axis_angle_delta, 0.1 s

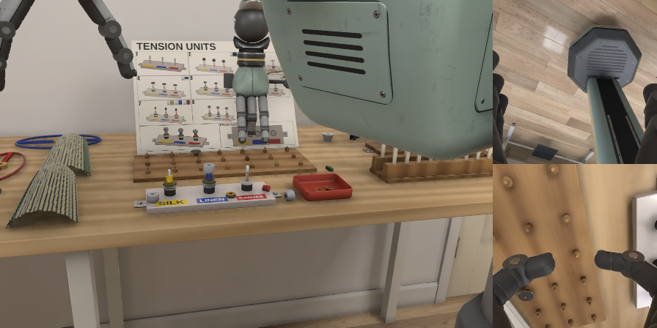R 571 -184 90, -7 5 -100, -85 53 9, 33, tips 0 -26 129, 23 102 129, 0 24 130, -23 102 130. L 360 244 283, 0 0 -100, 0 -100 0, 126, tips 0 76 145, 23 -74 147, 0 -74 147, -23 -74 147. Base. Camera -178 380 356, 76 -56 -34, -59 -81 2

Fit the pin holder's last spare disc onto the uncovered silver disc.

right position: 5.0 2.0 0.0; rotation: -0.05 -0.06 -1.00 14.5; gripper: 3.3; thumb: 0.0 0.0 0.0; index: 0.0 0.1 -0.1; middle: 0.0 0.0 0.0; ring: 0.0 0.0 0.0
left position: 0.0 0.0 0.0
